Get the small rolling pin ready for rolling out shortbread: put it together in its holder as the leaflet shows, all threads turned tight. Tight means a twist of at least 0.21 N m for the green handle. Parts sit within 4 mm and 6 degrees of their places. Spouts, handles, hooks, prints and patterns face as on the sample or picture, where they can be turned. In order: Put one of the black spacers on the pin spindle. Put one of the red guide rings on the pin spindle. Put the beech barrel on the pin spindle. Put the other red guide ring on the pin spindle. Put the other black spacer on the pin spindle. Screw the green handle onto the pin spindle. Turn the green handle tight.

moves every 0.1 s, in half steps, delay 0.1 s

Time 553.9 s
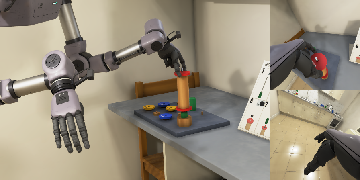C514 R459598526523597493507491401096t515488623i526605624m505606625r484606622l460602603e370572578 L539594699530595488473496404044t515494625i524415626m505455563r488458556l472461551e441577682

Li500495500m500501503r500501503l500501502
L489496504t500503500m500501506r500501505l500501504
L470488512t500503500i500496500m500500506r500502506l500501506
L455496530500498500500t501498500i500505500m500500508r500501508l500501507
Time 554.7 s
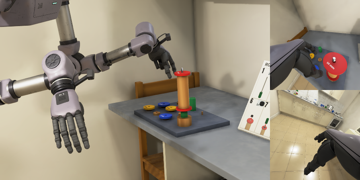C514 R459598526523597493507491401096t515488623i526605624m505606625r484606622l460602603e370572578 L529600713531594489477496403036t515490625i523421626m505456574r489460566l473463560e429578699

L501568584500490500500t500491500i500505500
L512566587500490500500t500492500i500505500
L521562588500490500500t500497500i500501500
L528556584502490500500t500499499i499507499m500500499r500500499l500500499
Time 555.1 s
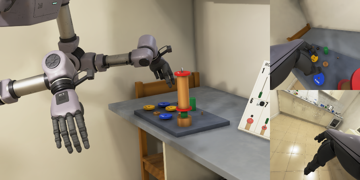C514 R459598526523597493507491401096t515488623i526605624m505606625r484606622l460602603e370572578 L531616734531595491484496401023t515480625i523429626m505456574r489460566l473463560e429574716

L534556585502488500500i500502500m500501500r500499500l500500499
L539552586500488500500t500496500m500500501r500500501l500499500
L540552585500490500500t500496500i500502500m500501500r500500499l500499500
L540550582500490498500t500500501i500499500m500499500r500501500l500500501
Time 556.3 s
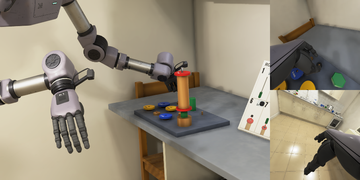C514 R459598526523597493507491401096t515488623i526605624m505606625r484606622l460602603e370572578 L546636766533594495498496400018t515477624i523430626m505457574r489460566l473462560e452567724

hold
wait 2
L500518500
L500536500
L500542498
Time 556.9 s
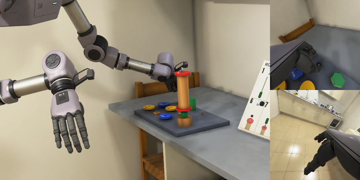C514 R459598526523597493507491401096t515488623i526605624m505606625r484606622l460602603e370572578 L546639766533594496498496400018t515477624i523430626m505457574r489460566l473462560e454567722

L500538498t500499500i500502500
L500524500t500495500i500505500
L500510500
Lt500496500i500505500
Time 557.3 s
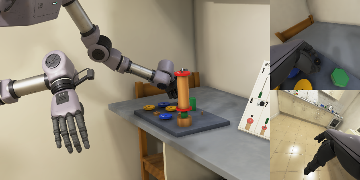C514 R459598526523597493507491401096t515488623i526605624m505606625r484606622l460602603e370572578 L546645766533594495498496400014t515474624i522433626m505457574r489460566l473462560e457567720

Lt500496500i500505500
Lt500496500i500505500
Lt500498499i500503499l500500499
L498502500t501495498i500505498m500500498r500499498l500500498
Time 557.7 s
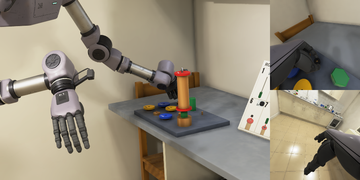C514 R459598526523597493507491401096t515488623i526605624m505606625r484606622l460602603e370572578 L546645766533594496498496400010t515472624i522437626m505457574r489460566l473462559e457567720

Lm500500497r500500497l500500497
L500500500t501493499i500506499m500500497r500500497
Lm500500497r500500497l500500498
L500490500m500500497r500500497l500500498
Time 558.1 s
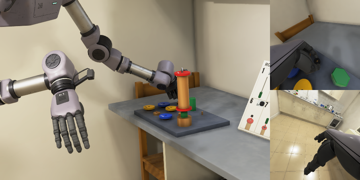C514 R459598526523597493507491401096t515488623i526605624m505606625r484606622l460602603e370572578 L546645766533594496498496400009t515471624i522437626m505457570r489460562l473462556e457567720

L500476500m500500497l500500498
L497456496i499507498m500500497r500499498l500499498
L493434487500502500500
L484422471500506502500
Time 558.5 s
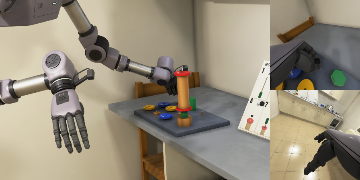C514 R459598526523597493507491401096t515488623i526605624m505606625r484606622l460602603e370572578 L545636765533594496497496400009t515471624i522437626m505457567r489459560l473462554e451568724

L476420452500508502500
L471424441500510500500
L468424437498510500500
L468424437498512500500
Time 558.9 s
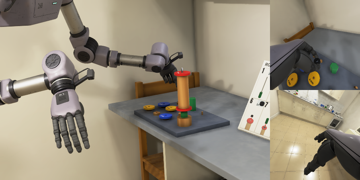C514 R459598526523597493507491401096t515488623i526605624m505606625r484606622l460602603e370572578 L539619753532594494491496400009t515471624i522437626m505457567r488459560l473461554e439569728

L470424435498512500500
L471426430500512500500
L477428427500512500500
L484432422498512500500
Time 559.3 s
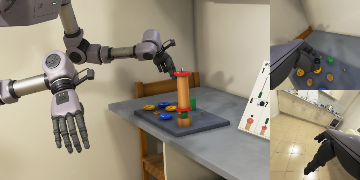C514 R459598526523597493507491401096t515488623i526605624m505606625r484606622l460602603e370572578 L533603739532594491482497402009t515471624i522437626m505457567r488459560l473461554e432570727

L489438419498512500500
L494442411500514500500
L501448408500516500500
L507456409500514502500
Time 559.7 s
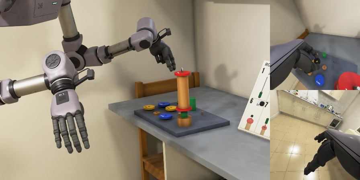C514 R459598526523597493507491401096t515488623i526605624m505606625r484606622l460602603e370572578 L531591720531594488473496404009t515471624i522437626m505457567r488459560l473461554e434576711

L510462412500512502500
L510468422498512500500
L508478443498510500500
L506488468
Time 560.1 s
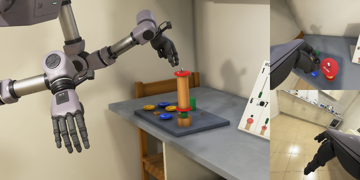C514 R459598526523597493507491401096t515488623i526605624m505606625r484606622l460602603e370572578 L533584704529594485464496407009t515471624i522437626m505457567r488459560l473461554e439577690

L503496487500502500500
hold
hold
L500500500
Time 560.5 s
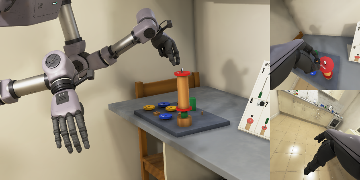C514 R459598526523597493507491401096t515488623i526605624m505606625r484606622l460602603e370572578 L534583703529595485464496407009t515471624i522437626m505457567r488459560l473461554e439577688

hold
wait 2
L518500488500500498500
L532502477502500498500
L530506479502500498500
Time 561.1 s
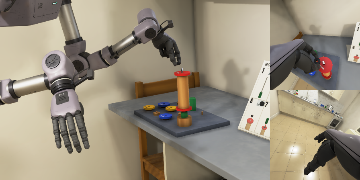C514 R459598526523597493507491401096t515488623i526605624m505606625r484606622l460602603e370572578 L537584701530594485464496407009t515471624i522437626m505457567r488459560l473461554e442577685

L516510488
L505512497
L502514500
L500512502498500500500
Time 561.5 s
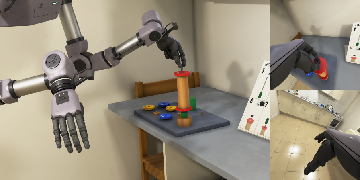C514 R459598526523597493507491401096t515488623i526605624m505606625r484606622l460602603e370572578 L539587699530594485464497407009t515471624i522437626m505457567r488459560l473461554e442576683

L500506502
L502504502496500501500
L502504502496500503500
L500502502496500503500
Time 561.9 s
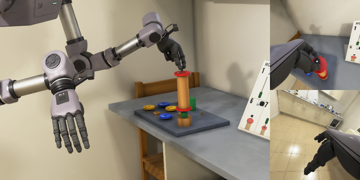C514 R459598526523597493507491401096t515488623i526605624m505606625r484606622l460602603e370572578 L539587699529594483464495407009t515471624i522437626m505457567r488459560l473461554e443576685

L500502500496500503500
L500502502496500503500
L502502502496500503500
L502504502496500501500
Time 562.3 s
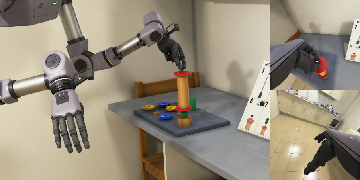C514 R459598526523597493507491401096t515488623i526605624m505606625r484606622l460602603e370572578 L540588700527594481464491407009t515471624i522437626m505457567r488459560l473461554e444576687

L500506502496500501500
L500508502
L500510500t501496499i500505498m500499500
L500510500t500499500i500502500m500499500
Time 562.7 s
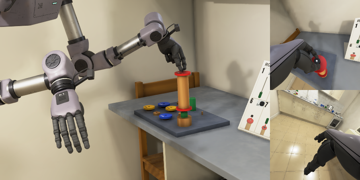C514 R459598526523597493507491401096t515488623i526605624m505606625r484606622l460602603e370572578 L540589700527594479464490407009t515471624i522438626m505457567r488459560l473461554e443576688

Lt500501500i500499500m500501500
L500502500m500501500
Li500499500
Lt500501500i500499500
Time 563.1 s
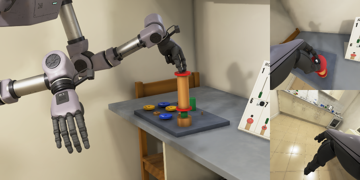C514 R459598526523597493507491401096t515488623i526605624m505606625r484606622l460602603e370572578 L540590700527594479464490407011t515473625i522436626m505457567r488459560l473461554e443577688

Lt500503500i500496500
Lt501506500i501492500m500500502r500500502l500500502
Lt500504500i500494500m500500505r500501504l500501503
L491496506t500500499i500498500l500501503
